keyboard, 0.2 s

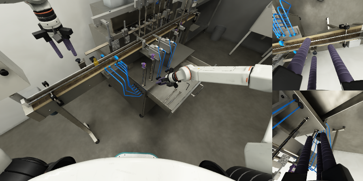R 178 665 539, -49 79 37, 64 61 -47, 28. L -340 348 473, 0 100 -1, -71 0 -70, 59. Camera 1513, 0 82 57, 100 0 0

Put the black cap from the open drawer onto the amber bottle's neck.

R> a21 r43 s6 i1 j1 x15 L> a18 f15 q8 x11
